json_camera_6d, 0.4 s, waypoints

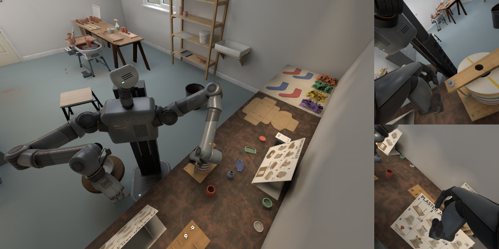R -298 305 690, -4 69 72, 81 44 -38, 14, tips 17 25 107, 26 67 109, 6 44 75, -13 40 67. L 55 243 994, -4 70 72, 80 45 -40, 11, tips 17 -27 108, 26 -65 109, 6 -44 75, -13 -40 67. Base. Camera 1859, 4 -69 -72
{"right": {"position": [-0.298, 0.305, 0.690], "rotation": [0.580, -0.575, 0.576, 0.814, 0.442, -0.378], "gripper": 0.014, "thumb": [0.017, 0.025, 0.107], "index": [0.026, 0.067, 0.109], "middle": [0.006, 0.044, 0.075], "ring": [-0.013, 0.040, 0.067]}, "left": {"position": [0.055, 0.243, 0.994], "rotation": [0.601, -0.556, 0.574, 0.798, 0.452, -0.398], "gripper": 0.011, "thumb": [0.017, -0.027, 0.108], "index": [0.026, -0.065, 0.109], "middle": [0.006, -0.044, 0.075], "ring": [-0.013, -0.040, 0.067]}, "base": [0.000, 0.000, 0.000]}

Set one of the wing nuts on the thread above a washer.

{"right": {"position": [-0.297, 0.306, 0.690], "rotation": [0.580, -0.576, 0.576, 0.813, 0.443, -0.376], "gripper": 0.014, "thumb": [0.017, 0.024, 0.107], "index": [0.026, 0.067, 0.109], "middle": [0.006, 0.044, 0.074], "ring": [-0.013, 0.040, 0.067]}, "left": {"position": [0.035, 0.372, 0.931], "rotation": [0.164, -0.698, 0.697, 0.985, 0.147, -0.085], "gripper": 0.007, "thumb": [0.017, -0.029, 0.108], "index": [0.025, -0.062, 0.109], "middle": [0.006, -0.044, 0.074], "ring": [-0.013, -0.040, 0.066]}, "base": [0.000, 0.000, 0.000]}
